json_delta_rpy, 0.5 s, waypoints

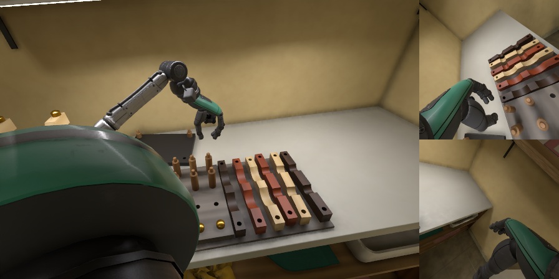R 464 -92 333, 0 0 -100, 100 0 0, 96, tips 15 -12 123, 21 106 124, 4 106 125, -13 107 122, -28 104 102. L 359 522 171, -13 6 -99, -95 26 14, 28, tips 15 -26 125, 24 -68 125, 6 -68 125, -10 -40 66, -21 -39 59. Base. Head 56 33. Camera 83 74 520, 44 69 -57, 82 -57 -6

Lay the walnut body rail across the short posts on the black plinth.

{"right": {"position": {"x": 0.0, "y": 0.0, "z": 0.1}}, "left": {"position": {"x": -13.8, "y": -104.9, "z": -49.0}, "rotation": {"roll": -2.4, "pitch": -6.4, "yaw": -10.2}, "index": {"index_x": 0.0, "index_y": -0.1, "index_z": 0.0}, "middle": {"middle_x": -0.1, "middle_y": 0.7, "middle_z": 0.3}, "ring": {"ring_x": -0.1, "ring_y": 0.0, "ring_z": 0.1}, "little": {"little_x": -0.3, "little_y": -0.2, "little_z": -0.7}}}
